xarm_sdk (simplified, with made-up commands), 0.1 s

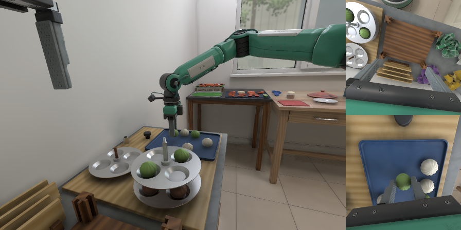R 634 -309 884, -1 0 -100, 7 -100 0, 36. L 639 205 1152, 0 0 -100, 0 100 0, 110. Base. Camera 449 302 1164, 27 -91 -31, -96 -27 -5
right.set_servo_cartesian([633.7, -308.9, 883.6, -179.9, 0.4, 3.9])
right.set_gripper_position(279)
left.set_servo_cartesian([638.6, 204.5, 1151.8, 179.9, -0.1, -179.9])
left.set_gripper_position(850)
base.move(0.0, 0.0, 0.0)

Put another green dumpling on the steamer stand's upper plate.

right.set_servo_cartesian([629.6, -304.5, 894.4, -179.9, 0.4, 3.9])
right.set_gripper_position(274)
left.set_servo_cartesian([638.6, 204.6, 1151.7, 179.9, -0.1, -179.9])
base.move(0.1, 0.1, 0.0)
